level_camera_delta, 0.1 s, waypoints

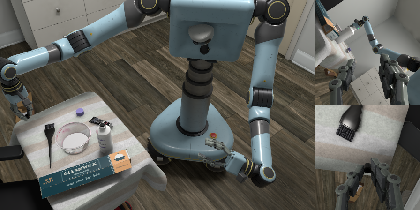R -517 825 757, 1 100 -1, -67 0 -75, 13. L 173 809 585, -91 -28 30, 39 -81 44, 45. Camera 1553, 1 71 70, 100 -1 0

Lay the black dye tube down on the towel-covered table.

R495549500500500502495 L500499500501500500500
